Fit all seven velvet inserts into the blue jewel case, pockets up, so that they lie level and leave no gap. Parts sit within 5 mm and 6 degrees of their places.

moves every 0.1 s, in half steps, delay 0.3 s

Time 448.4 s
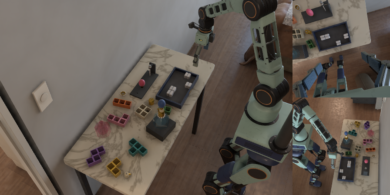C550 R560783554500600500546500589138e593661491

hold
B504503500
B515509500
B529517500
B540523500
B545526501
B542525501
B534520500
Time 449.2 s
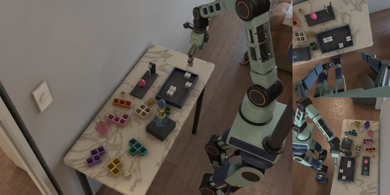C550 R551783554499600500546500589138e586661490

B521512500
hold
hold
hold
hold
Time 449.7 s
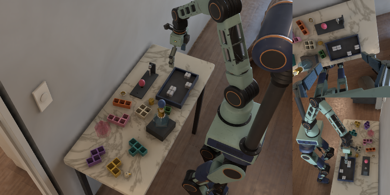C550 R529783553500600500545500589138e562662489

hold
hold
R476510475500496500460
R451520449500492500460
R431526429500488500460
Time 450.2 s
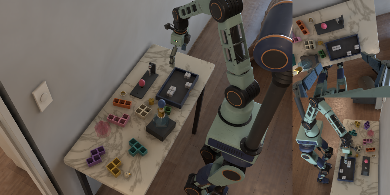C550 R530783553500600500545500589138e563661489

R423528419500484500460
R418530412500482500460
R414528411500480500460
R415524413500480500460
R415524413499478502460
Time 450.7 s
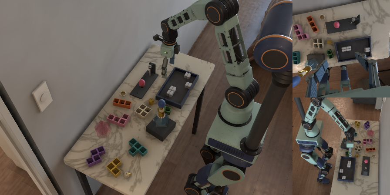C550 R515789536500600500536500593096e558662486

R417522414499478502461
R419522415499478502500
R417522411499476502500
R417522411500476500500
R415520413500476500500
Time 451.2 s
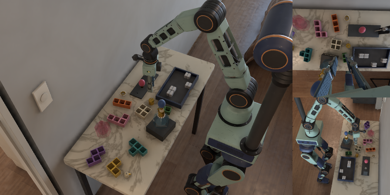C550 R492796512500600500517500599024e548665480

R417522414499476502500
R419522415500476503500
R419522415500476503500
R415524413499476502500
R416526415499478502500
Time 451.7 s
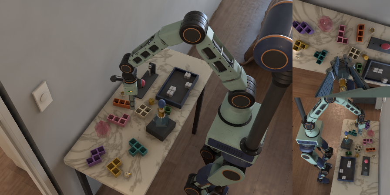C550 R470802487501600500494500600021e534672473

R417528414499478502500
R418532412500478503500
R420536416500480503500
R421542419499480502500
R424554421499482502500
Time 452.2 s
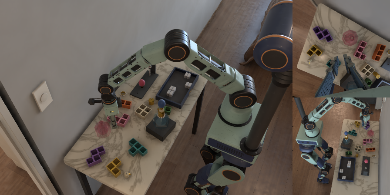C550 R447809463501600500472500596021e519685465

R432566430500484503500
R452570450500486503500
R472568474500490503500
R487546490
R497524498
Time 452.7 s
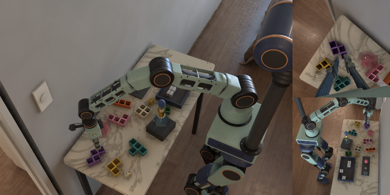C550 R428823442501600501456500590021e505709454

R499508502
hold
hold
R500500500
R500502500
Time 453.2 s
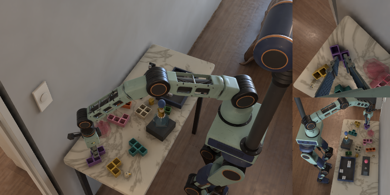C550 R426832440500600501454499589021e502720452

R500508500498500499500
R500516500
R502532501
R503540500
R500528500
hold
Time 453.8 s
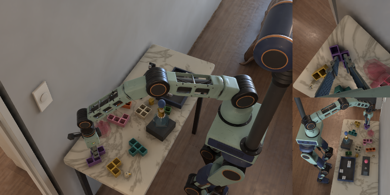C550 R426834440500600500454500589021e501721453

hold
R500500500500500500479
hold
hold
hold
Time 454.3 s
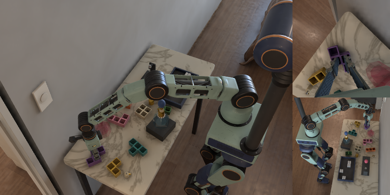C550 R426839440500600500454500589021e500725452

hold
hold
hold
hold
R500462500
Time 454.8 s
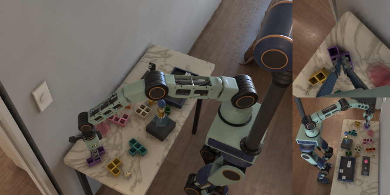C550 R426840440500600500454500589006e500725452

R502422501
R512396511500512500500
R524394525498526499500
R541404545498534499500
R560420564500538497500
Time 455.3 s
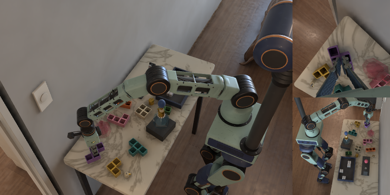C550 R426829440500600500455500589006e502719453

R572442578500540497500e551412522
R575458583500544497500e551424522
R576474586501546498500
R577482587501546498500
R581488589501548498500
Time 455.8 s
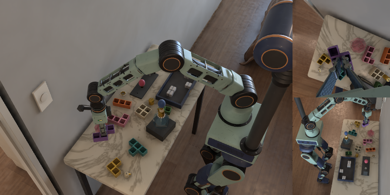C550 R440807456499600499487501599006e514692458

R580492587500550497500
R580498587500550497500
R579502585501550498500
R579504585501552498500
R577504584500552500500
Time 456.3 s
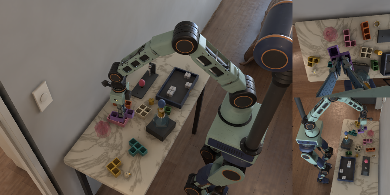C550 R461803480499600499532501595006e527677466

R579508585500552500500
R580510587500554497500
R579512585500554497500
R574512585501552498500
R577514584501550498500
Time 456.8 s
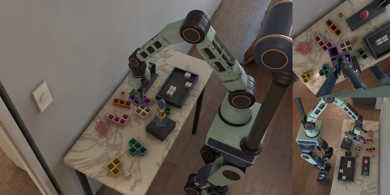C550 R483805504499600499574501568006e535671473

R579516585501550498500
R580518587500550500500
R579518585502550501500
R580520587501548498500
R580522587501546498500
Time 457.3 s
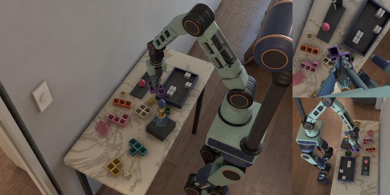C550 R503809527500600499597500525006e539671483

R576524586501544498500
R577526584503540500500
R579530585502538501500
R577534584500536500500
R565540570501530498500
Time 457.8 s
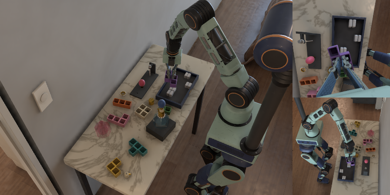C550 R524815551500600499598500481006e541676497

R548542553503522500500
R526534529503512500500
R508522509
R498510499
R500502497500500500500
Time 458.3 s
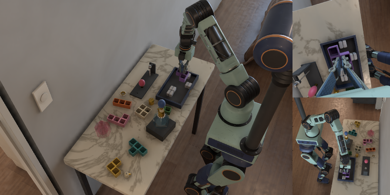C550 R541825570500600500589500455006e545686514

hold
hold
R499504502
R498510503500500503500
R499514502
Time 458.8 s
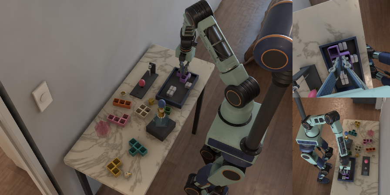C550 R542827570500600500589500454006e545688516

R500516500
R500518500
R500520500
R503522500
R504520501
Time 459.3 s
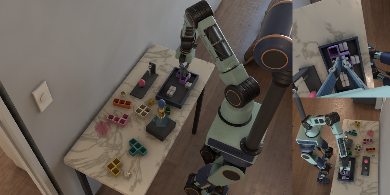C550 R541830571499600500589501454006e545690518

R503516502
R500512500
hold
hold
R500500500500500500515
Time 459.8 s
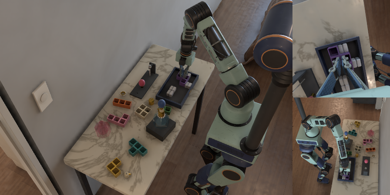C550 R542836571499600500589501454006e545693521

hold
hold
hold
hold
hold
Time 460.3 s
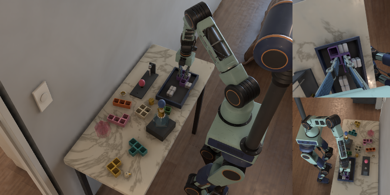C550 R542836571499600500589501454021e545694521

R500468500
R494438498
R463436480500498500500e480462450
R427452458498496499500
R402468447498494499500
R397482444500494500500
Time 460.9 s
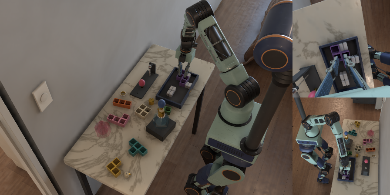C550 R541827570499600501589502455021e545689517

R394494442500492500500
R391496442498492499500
R391498442498492499500
R394500442500492500500
R396502443500490500500
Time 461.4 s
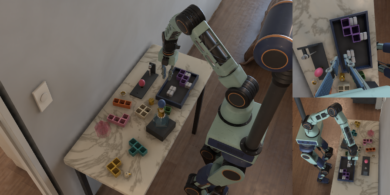C550 R514821555499600500592501460021e534685502

R393504443500490500500
R391508442500492500500
R393508443500492503500
R396514443500492503500
R400522446499494502500
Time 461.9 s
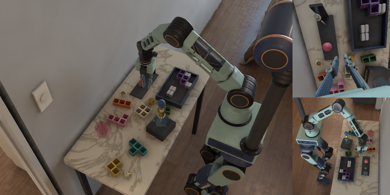C550 R485821539500600500595500468021e522689489

R418536457500496500500
R443544470500496500500
R474536485500498503500
R492522497
hold
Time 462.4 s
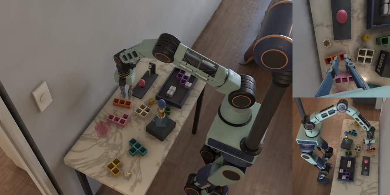C550 R460828524501600500596499473021e511701480

hold
R500500500
hold
R500502500
R500508500
R500516500
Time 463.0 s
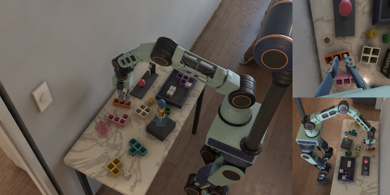C550 R457832523499600500596501474021e509706480

R500530500
R500540500
R502530501
hold
hold
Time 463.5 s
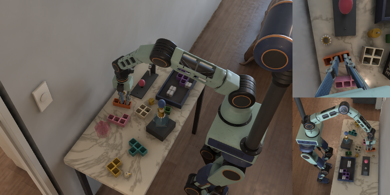C550 R458837523500600500596500474021e508708480

R498498499500500500479
R498500499
hold
hold
hold
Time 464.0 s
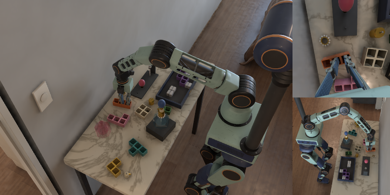C550 R457839523499600500596501474019e507710481

hold
hold
hold
R500476500
R503448502500496500500
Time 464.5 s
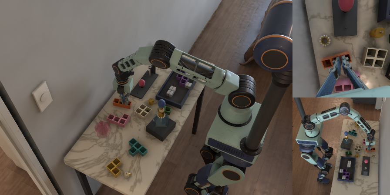C550 R457839523499600500596500474006e507711481

R521422515500484500500
R543412532498472499500
R569426551498464499500
R587448564498456499500
R595470570500452500500
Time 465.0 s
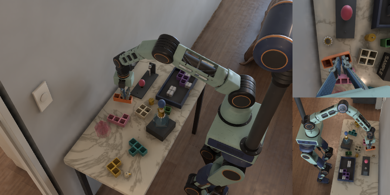C550 R460827526499600500598501482006e510703480

R600480574500448500500
R596488571501448498500
R599492575501446498500e549482551
R596498571500446500500
R598500573500446500500
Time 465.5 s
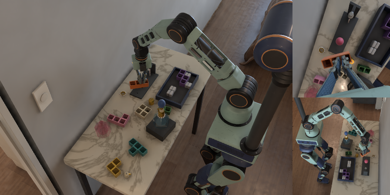C550 R485816544499600500597501526006e525688493

R598502573501448498500
R596506571501450498500
R598514573501454498500
R595522573500458500500
R579536558502464501500
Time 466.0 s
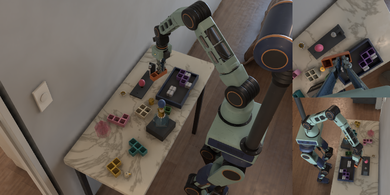C550 R511816564499600500572501569006e540684508

R556548542502474501500
R529540521503486500500
R510526507
hold
R498502499500500500500
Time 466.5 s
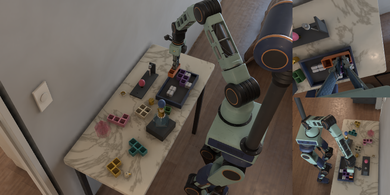C550 R532825580499600500547501588006e554690523

hold
hold
R500506500498500499500
R500510500
R500516500
R500518500
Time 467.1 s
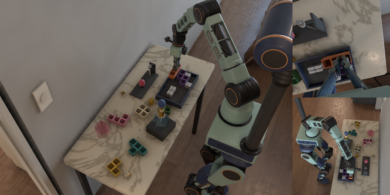C550 R532827580499600501546500589006e554692525

R500518500
R500518500
R500522500
R500522503
R500516503
